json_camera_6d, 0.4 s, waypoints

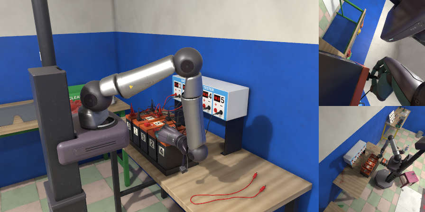R 29 119 1182, -2 -22 98, -97 -23 -7, 0, tips 9 37 104, 18 58 108, 7 45 62, -10 43 56, -22 42 51. Base. Camera 1502, -2 -95 -32
{"arm": {"position": [0.029, 0.119, 1.182], "rotation": [-0.239, 0.949, 0.204, -0.971, -0.228, -0.072], "gripper": 0.000, "thumb": [0.009, 0.037, 0.104], "index": [0.018, 0.058, 0.108], "middle": [0.007, 0.045, 0.062], "ring": [-0.010, 0.043, 0.056], "little": [-0.022, 0.042, 0.051]}, "base": [0.000, 0.000, 0.000]}

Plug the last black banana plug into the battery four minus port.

{"arm": {"position": [0.028, 0.118, 1.150], "rotation": [-0.237, 0.948, 0.211, -0.971, -0.226, -0.073], "gripper": 0.005, "thumb": [0.013, 0.032, 0.105], "index": [0.018, 0.062, 0.108], "middle": [0.007, 0.044, 0.067], "ring": [-0.010, 0.041, 0.060], "little": [-0.022, 0.041, 0.054]}, "base": [0.000, 0.000, 0.000]}
